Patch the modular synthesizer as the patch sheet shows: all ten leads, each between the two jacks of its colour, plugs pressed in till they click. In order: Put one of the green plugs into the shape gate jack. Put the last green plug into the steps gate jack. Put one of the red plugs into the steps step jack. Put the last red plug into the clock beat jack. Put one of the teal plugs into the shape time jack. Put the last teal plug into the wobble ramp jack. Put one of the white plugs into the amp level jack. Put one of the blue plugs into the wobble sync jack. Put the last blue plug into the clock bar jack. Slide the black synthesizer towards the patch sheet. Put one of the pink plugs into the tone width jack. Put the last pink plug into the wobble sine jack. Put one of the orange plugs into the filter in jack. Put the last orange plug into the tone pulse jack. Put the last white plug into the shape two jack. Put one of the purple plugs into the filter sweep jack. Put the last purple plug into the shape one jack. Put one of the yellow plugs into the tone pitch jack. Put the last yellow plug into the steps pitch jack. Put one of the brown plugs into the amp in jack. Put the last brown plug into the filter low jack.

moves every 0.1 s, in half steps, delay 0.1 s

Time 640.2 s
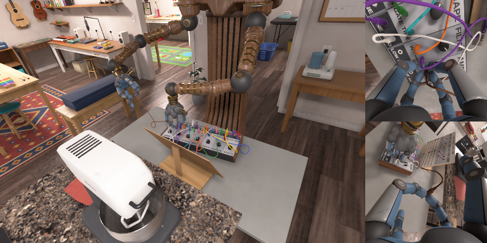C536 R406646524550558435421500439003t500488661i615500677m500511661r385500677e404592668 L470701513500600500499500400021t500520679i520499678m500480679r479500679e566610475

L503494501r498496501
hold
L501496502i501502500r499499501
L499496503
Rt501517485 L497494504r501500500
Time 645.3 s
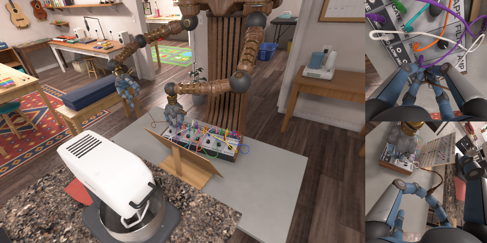C536 R406646524550558435421500439003t500488661i615500677m500511661r385500677e404592668 L469701514500600500499500400004t500511678i513499678m500487679r489501679e565610476

Rt501517485 L502498504
Rt501517485
Rt501517485
Rt501517485
Rt501520482i501500500m497470470 Lt500464470i450501453m500551451r549499451
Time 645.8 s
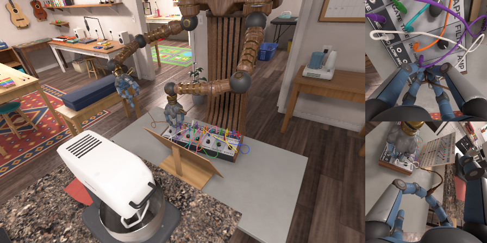C536 R406646524550558435421500439003t500488661i615500677m500511661r385500677e404592668 L469701514500600500499500400004t500511678i513499678m500487679r489501679e565610476

Rt501521480m497468467 Lt500480484i468501473m500533472r531499472
Rt501522480m497467467 Lt500508497i501501494m500499493r497499493
Rt501522480 Lt500521501i521501500m500478500r476499500
Rt501522480i499500500 Lt500526501i525501501m500475501r473499501
Lt500521503i525500503m500475504r471499504
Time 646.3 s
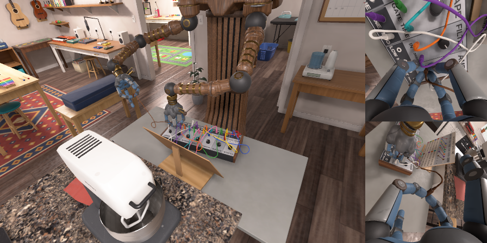C536 R406646524550558435421500439003t500489661i616500677m500511662r385500677e404592668 L469701514500600500499500400036t500529678i527500677m500473677r475501676e565610476

Lt500508501i510500502m500490502r479499502
Lt500500501i502500501m500498501r485499502
Lt500498500i497500501
Li498500500m500502500r495499502
Lr499499501
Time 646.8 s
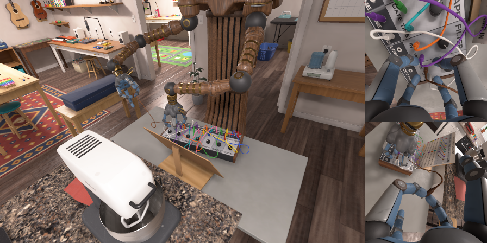C536 R406646524550558435421500439003t500489661i615500677m500511662r385500677e404592668 L469701514500600500499500400052t500536679i536500679m500464679r455500679e565610476

Lr502499501
Lr504499501
L503498501r505500500
L503496501r505500500
L502494499r505500499
L504490498r505500499
L504484500
